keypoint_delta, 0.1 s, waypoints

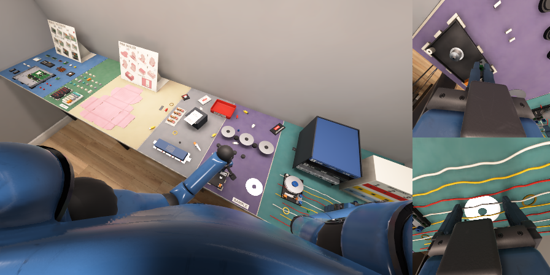R 666 797 34, 0 100 0, 86 0 -50, 94. L 84 774 260, 0 100 0, 96 0 29, 10. Base. Camera 821, 0 85 53, 100 0 0

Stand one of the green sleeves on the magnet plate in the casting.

R499500500 L500501500496501499505501502 B501500500
